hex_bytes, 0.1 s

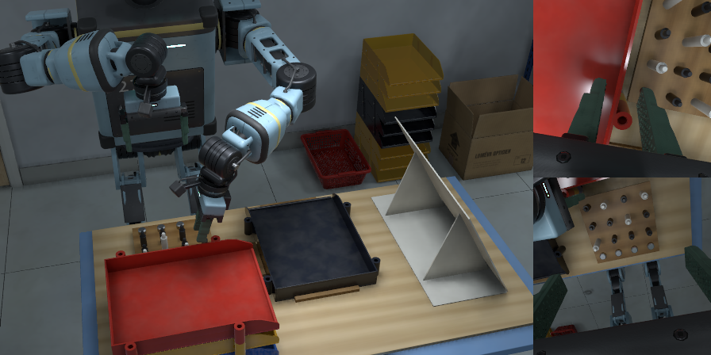R -238 848 1246, 0 100 1, -97 0 -24, 110. L -151 1056 1187, -26 97 -5, -24 -1 97, 30. Base. Camera 1240, 0 60 80, 100 0 0

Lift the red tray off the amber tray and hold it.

800800800800800800000800800800800800800B95800800800
